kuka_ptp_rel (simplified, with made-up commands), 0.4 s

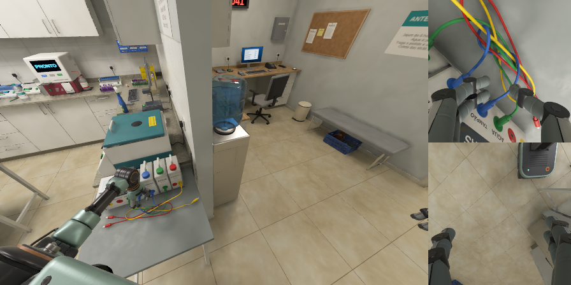R joints 16 93 108 -82 104 109, 395 -488 1302, 0 0 -100, 0 100 0, 126, tips 0 -75 146, 12 74 147, -12 74 147. L joints -1 42 85 39 -84 -10, 410 501 908, 1 4 -100, -99 11 0, 27, tips 0 23 146, 12 -22 146, -12 -22 147. Torso joints 883. Base. Head 15 40. Camera 135 22 1655, 74 20 -64, 26 -97 0

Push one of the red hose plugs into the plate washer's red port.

R: PTP_REL {A1 0.02, A2 -0.07, A3 -0.03, A4 -0.06, A5 0.05, A6 -0.03}
L: PTP_REL {A1 -14.37, A2 15.74, A3 -2.19, A4 17.57, A5 13.10, A6 20.11}
L: GRIP(27.7)
